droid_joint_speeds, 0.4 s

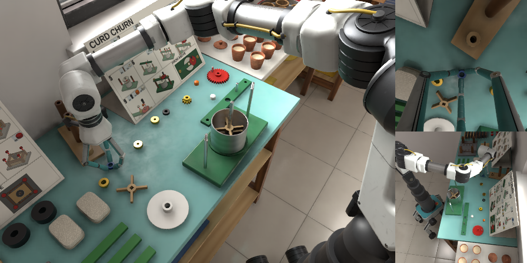R joints 70 61 -84 75 -97 75 -16, 551 -412 813, 0 0 -100, -86 -51 1, 18, tips 0 -14 199, 14 8 199, -13 8 199. Torso joints 391. Base. Camera 401 134 1556, -14 -63 -76, -98 22 0

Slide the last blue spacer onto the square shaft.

[0.04, 0.42, 0.05, 0.67, 0.00, 0.12, 0.25, 0.98, 0.000, 0.000, 0.000, 0.000, 0.000, 0.000, 0.000, 0.000, 0.000, 0.000, 0.000, 0.000, 0.000]
